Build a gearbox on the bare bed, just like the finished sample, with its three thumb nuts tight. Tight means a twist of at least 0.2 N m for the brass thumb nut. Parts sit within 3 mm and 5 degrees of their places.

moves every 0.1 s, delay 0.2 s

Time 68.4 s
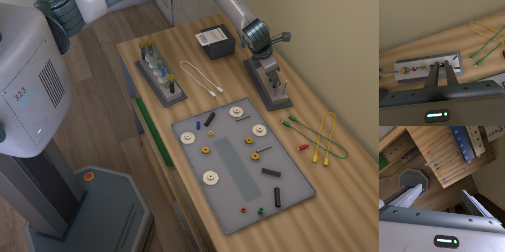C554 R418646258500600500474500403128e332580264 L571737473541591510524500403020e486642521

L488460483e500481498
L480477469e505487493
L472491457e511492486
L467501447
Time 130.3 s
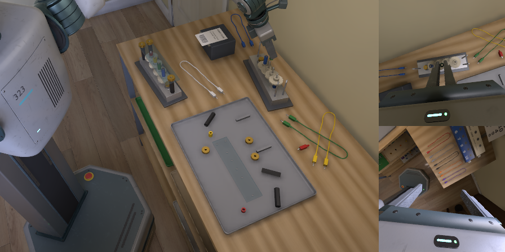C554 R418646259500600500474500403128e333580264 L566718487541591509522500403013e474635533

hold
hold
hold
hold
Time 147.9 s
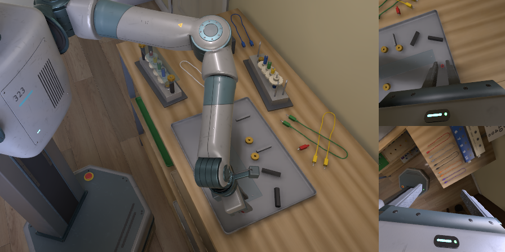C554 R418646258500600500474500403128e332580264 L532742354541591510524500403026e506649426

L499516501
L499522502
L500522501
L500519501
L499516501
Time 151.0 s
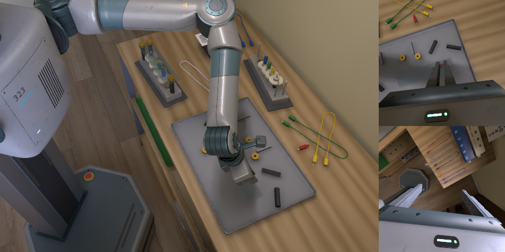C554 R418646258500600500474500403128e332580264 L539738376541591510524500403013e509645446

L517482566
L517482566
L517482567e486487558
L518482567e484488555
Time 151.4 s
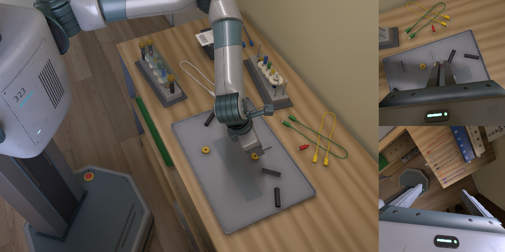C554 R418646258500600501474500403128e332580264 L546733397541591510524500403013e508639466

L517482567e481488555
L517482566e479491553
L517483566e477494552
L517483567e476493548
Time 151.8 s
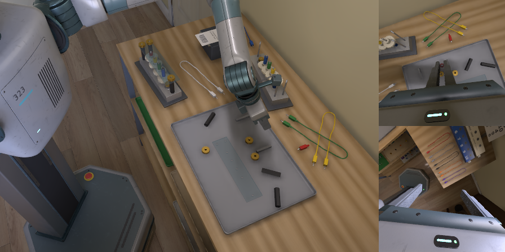C554 R418646258500600500474500403128e332580264 L553727418541591510524500403013e504635485

L518485567
L518486568
L518488568
L517491567e474502538
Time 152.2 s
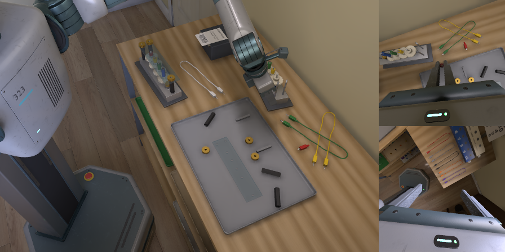C554 R418646258500600500474500403128e332580264 L560722439541591510524500403013e497633503

L517494566e476503533
L516498562e479502527
L514503554
L509511538
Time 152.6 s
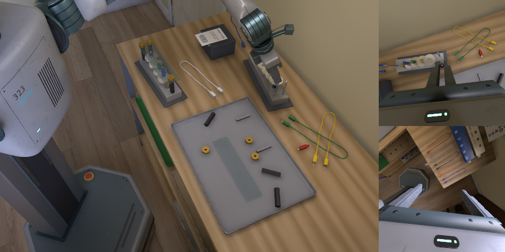C554 R418646258500600500474500403128e332580264 L567719461541591510524500403013e489633516

L505518523
L502516511
hold
hold
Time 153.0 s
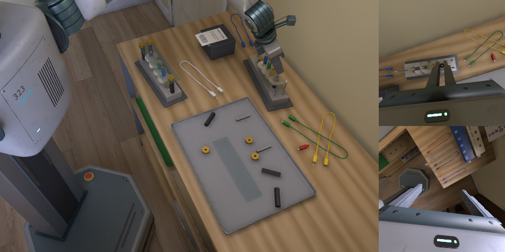C554 R418646259500600500474500403128e332580264 L571723473541591510524500403013e485635522

hold
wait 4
L499499499
hold
hold
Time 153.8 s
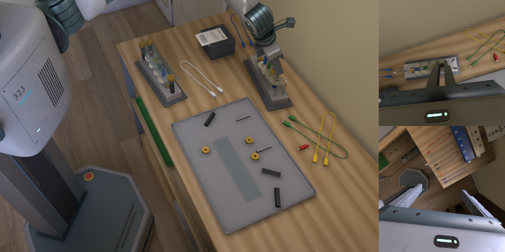C554 R418646258500600500474500403128e332579264 L571725473541591510524500403013e485636522

hold
L500502500
L500504501
L499506501
L499506501
L499505500
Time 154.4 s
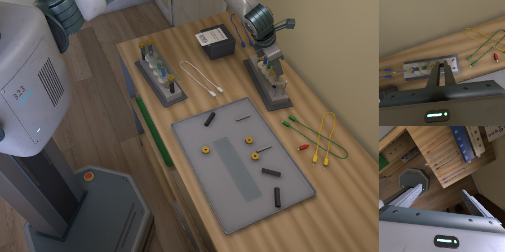C554 R418646258500600500474500403128e332579264 L571726473541591510524500403013e485637522

L499505500
hold
hold
hold
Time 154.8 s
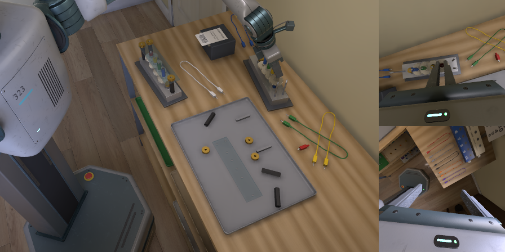C554 R418646259500600500474500403128e332579264 L571728473541591510524500403013e485638522

hold
L499503500
L499506500
L499507500
L500507500
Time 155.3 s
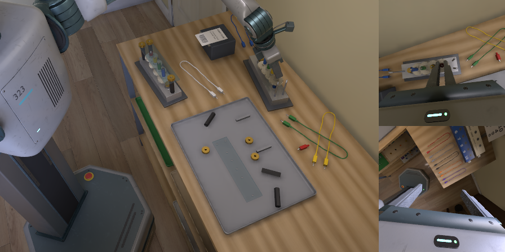C554 R418646259500600500474500403128e332579264 L571729473541591510524500403013e485638522

hold
hold
L499500500
hold
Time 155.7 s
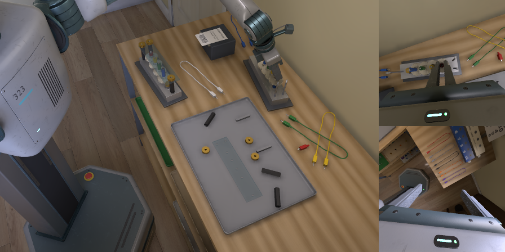C554 R418646259500600500474500403128e332579264 L571731473541591510524500403013e486639521

hold
L499500500500500500510
L499500500500500500507
hold
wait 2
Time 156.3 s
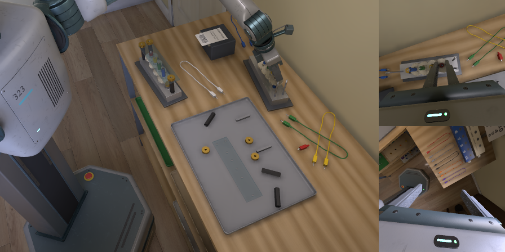C554 R418646258500600500474500403128e332580264 L571731473541591510524500403020e486639521

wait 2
L499488500
L499477499
L498466494500501499500e497484501
L496464486500503499500
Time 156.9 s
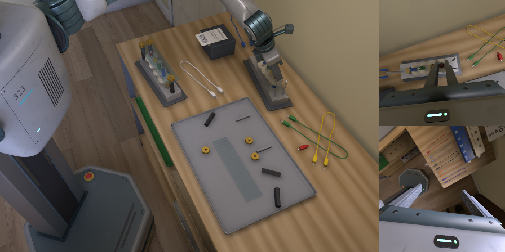C554 R418646258500600500474500403128e332580264 L571730473541591511524500403020e486639521

L493473470500506499500
L491485453500509499509
L488497439500511499500
L487504432500513499500e522497472
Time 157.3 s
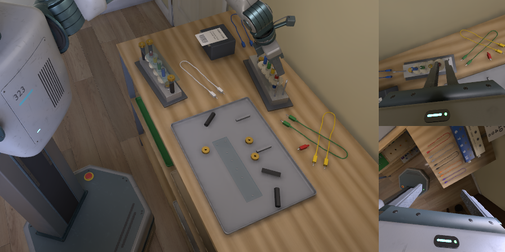C554 R417646259500600500474500403128e332580264 L570720467542590509520500402020e485634521

L486509428500513498500e524499468
L485513428500514498500e525502465
L485519429500513498500e525506463
L485522430500513498500
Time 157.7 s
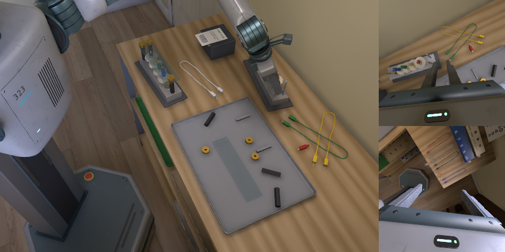C554 R418646258500600500474500403128e333579264 L565721446545589503507500400029e491633513

L486524431500513498500
L485525431499514498500e523515458
L485525431499514498500e522515455
L485525432499513498500
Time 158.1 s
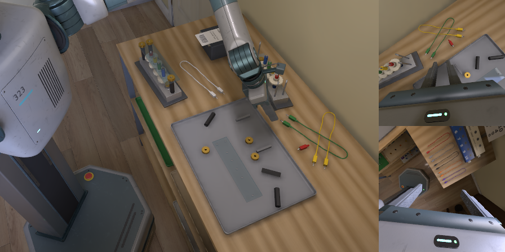C554 R418646258500600500474500403128e332580264 L560728423547588497492501400029e498636500

L486524433499513498500
L486523436499512498500e516520455
L488519446499510498500e513517460
L491515459499508498500e509513469
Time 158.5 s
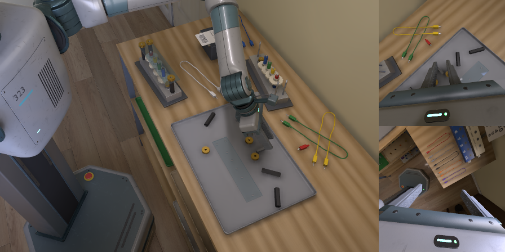C554 R418646258500600500474500403128e332580264 L554737401547588489477500403029e505641486

L493509475
hold
hold
L499499500
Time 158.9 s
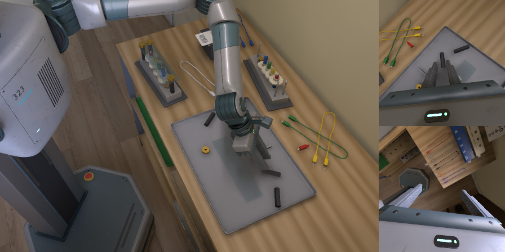C554 R418646258500600500474500403128e332579264 L551742388548587485469500405029e508646474

hold
hold
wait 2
L500499502
hold
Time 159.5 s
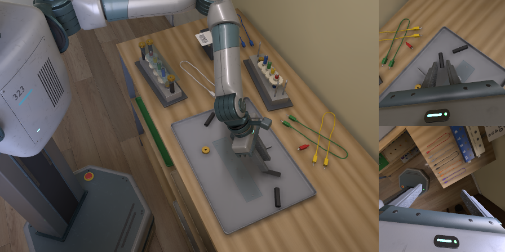C554 R418646258500600500474500403128e332579264 L551742387548587484469500405029e508646474

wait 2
L499508502
L499516502
L499523502
L500524501
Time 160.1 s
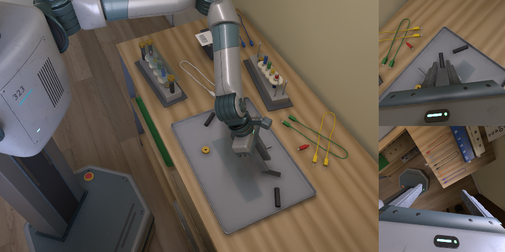C554 R418646258500600500474500403128e332579264 L551742387548587484469500405029e508646474

L499521501e501514493
L499516501
L499509501
hold
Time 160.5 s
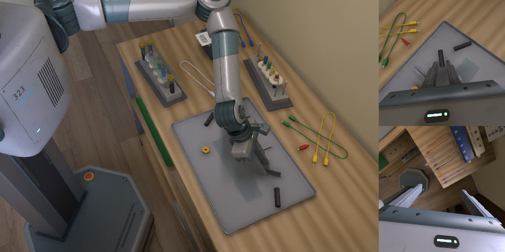C554 R418646258500600500474500403128e332579264 L551750388547587484469500405029e508652473

hold
L500500501500500500471
hold
hold
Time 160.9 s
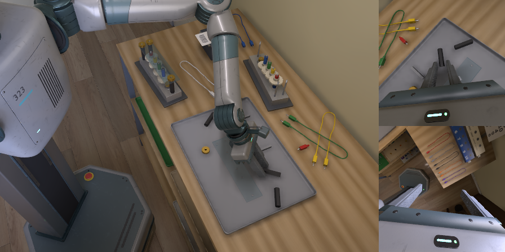C554 R418646258500600500474500403128e332580264 L551752388548587484469500405029e508653472

hold
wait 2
L499489502
L499478503
L499468507501502502500
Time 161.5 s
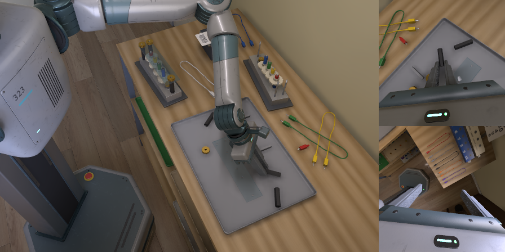C554 R417646258500600500474500403128e332580264 L551752388548587484469500405016e508653472

Re502500499 L498467514502505505500e497470514
L498471525504509509500
L497477535505513512500
L497481542506515515500
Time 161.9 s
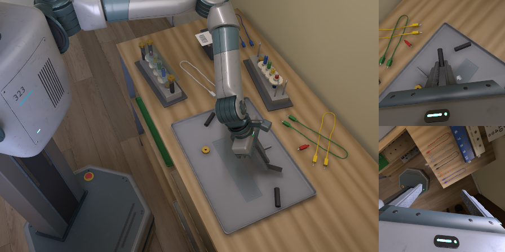C554 R418646258500600500474500403128e332580264 L551745389546587485467501406016e507648475

L497482546507516516500
L496482549508517516500
L496481549509517516500
L496481550510518516500
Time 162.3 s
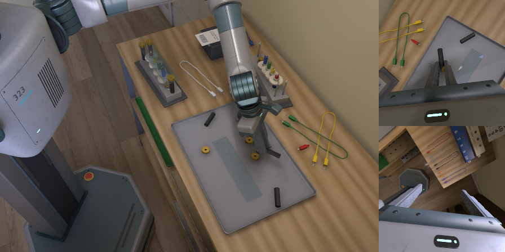C554 R418646258500600500474500403128e332580264 L551738402531594485453501412016e505638484

L496481550510518515500e495490510
L496481550511518515500e496489506
L497480551511517514500
L497480551513517513500
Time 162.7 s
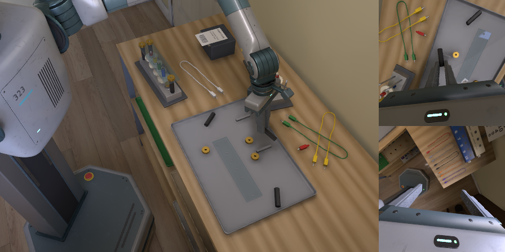C554 R418646258500600500474500403128e332580264 L551732418512599492436501423016e502634491

L497480552513517512500
L498480552514518512500
L499479553515518511500
L499479553516517511500
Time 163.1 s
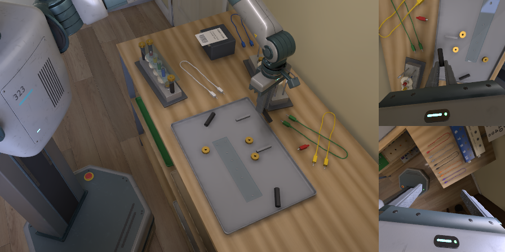C554 R418646258500600500474500403128e332580264 L551726434497600505423501437016e501631493

L500479553516517510500
L500479553517517509500e500488493
L500479553517517508500e500488494
L501479553518518507500e499487495
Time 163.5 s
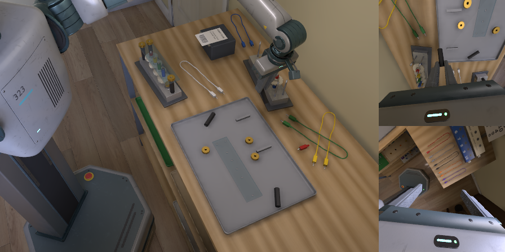C554 R418646258500600500474500403128e332580264 L551720451488597523412500453016e501628492

L502480553518518506500
L503482554518518505500
L503484554518517504500
L503487554518517504500e495501511
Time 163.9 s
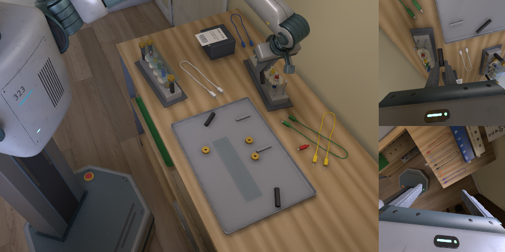C554 R418646258500600500474500403128e332580264 L552714466487591540405500469016e500624492

L503489552518517503500e495506514
L504491552518517502500e493504516
L504493552518517501500e492507519
L505495552518517500500e491509521
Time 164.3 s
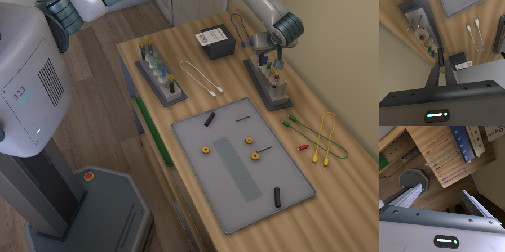C554 R418646258500600500474500403128e332580264 L554709485495579562400500491016e498623495

L505497551518517499500e490512523
L505498548518517499500e489517525
L505500544516516498500e489517524
L503506535513512498500e490522522
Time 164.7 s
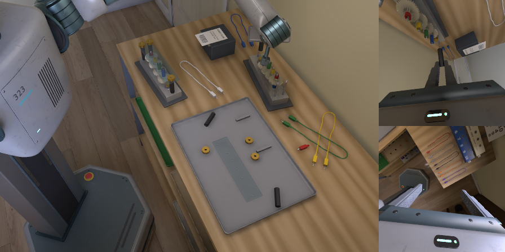C554 R418646258500600500474500403128e332580264 L557707502508565576401500510016e496626503

L503511525509509499500e493522516
L501510514505505499500e497518509
hold
hold
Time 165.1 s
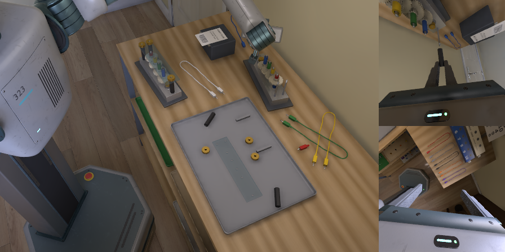C554 R418646259500600500474500403128e332580264 L559709514521552583403500525016e492632511

hold
hold
hold
hold
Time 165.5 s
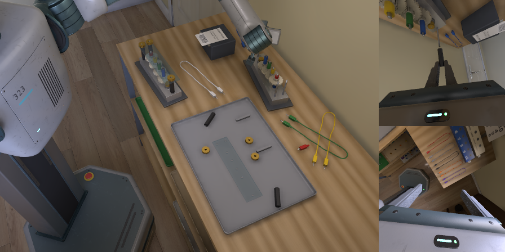C554 R418646258500600500474500403128e332580264 L559711515523550583404500527016e492634512

L499502500
L499505500
L499507500
L499507500
L499506500
L499505500
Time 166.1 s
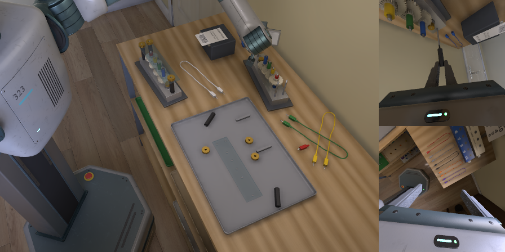C554 R418646258500600500474500403128e332580264 L559712515523550583404500527016e492635512

L499503501
hold
hold
L499500500
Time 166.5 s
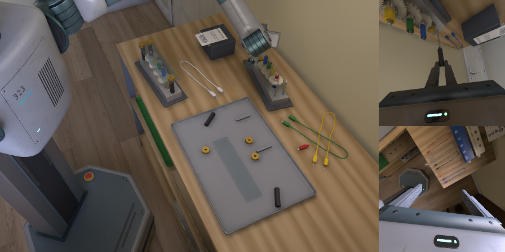C554 R418646258500600500474500403128e332580264 L559714515523550583404500527016e492636511

hold
hold
hold
hold
hold
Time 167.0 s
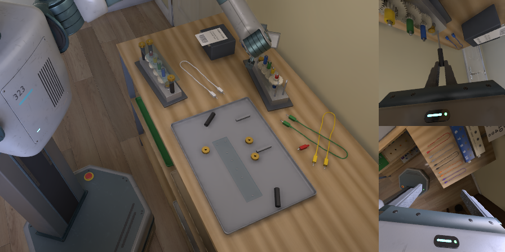C554 R418646258500600500474500403128e332580264 L560714515523550583404500527016e493636511

L498499500
hold
hold
L499499500
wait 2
L499508500
L499516500
L499526500
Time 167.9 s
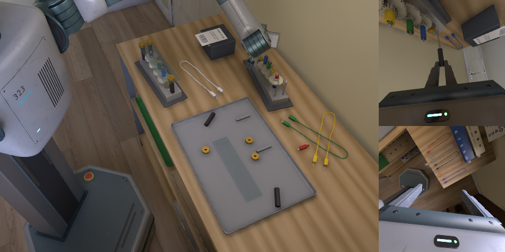C554 R418646258500600500474500403128e332580264 L559714515523550583404500527016e493636511

L499531501
L499533501
L499532500e505523494
L499526500e504523496
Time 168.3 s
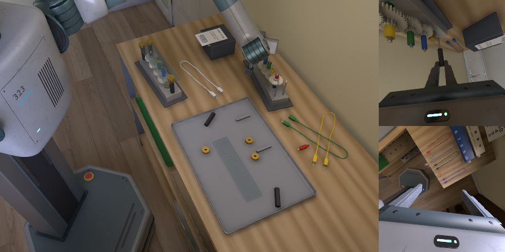C554 R418646258500600500474500403128e332580264 L559723515523550583404500527016e494640509

L499520500e501521498
hold
L498505500
hold
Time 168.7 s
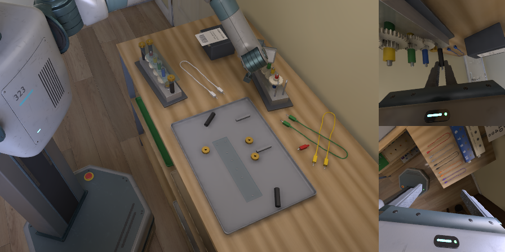C554 R418646258500600500474500403128e332580264 L559731515523550583404500527016e495647508

L499501500500500500500
hold
hold
L499501500500500500510
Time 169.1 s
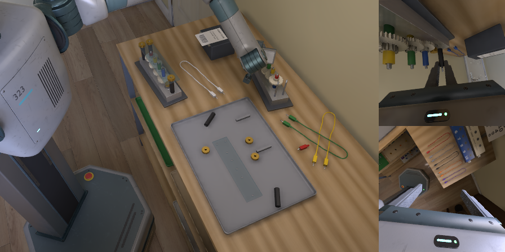C554 R417646258500600500474500403128e332580264 L559732515524550583404500527016e495648508

L499501500500500500507
hold
hold
hold
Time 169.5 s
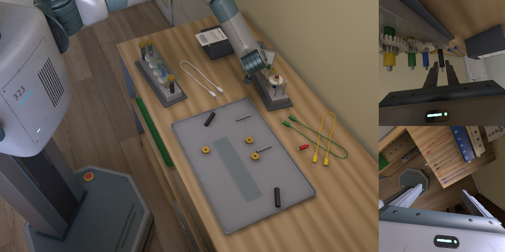C554 R418646258500600500474500403128e332580264 L559732515524550584404500527023e495649508

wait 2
L499488501
L499475500499500500500
L499463496498500500500
L499459490496500501500
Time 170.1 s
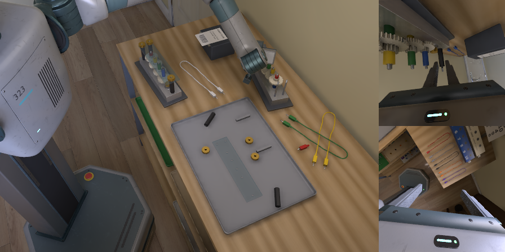C554 R418646258500600500474500403128e332580264 L559731515524549584404500527023e495648508

L499468475492499502500
L500480459487498503500
L502491442482497504500
L502497431479497505506
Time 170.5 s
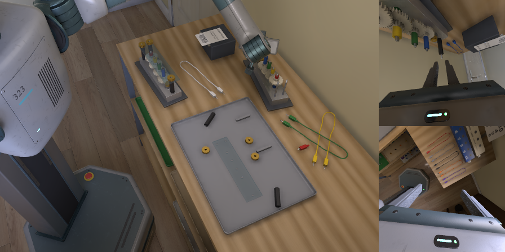C554 R417646259500600500474500403128e332580264 L559719511523555581404500527023e493642511

L502500424477497505500
L501501421476497505500
L501503420475497505500
L501504420475497504500
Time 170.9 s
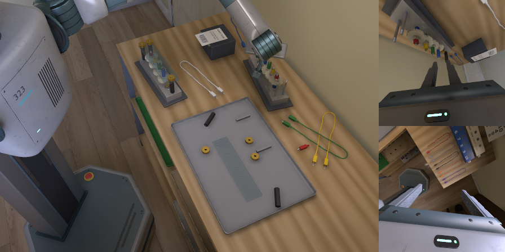C554 R418646258500600500474500403128e332580264 L559718488516573567403500524029e496639505

L502507420475497504500e512503476
L502509420475497504500
L502512419474497504500
L502514420474497504500
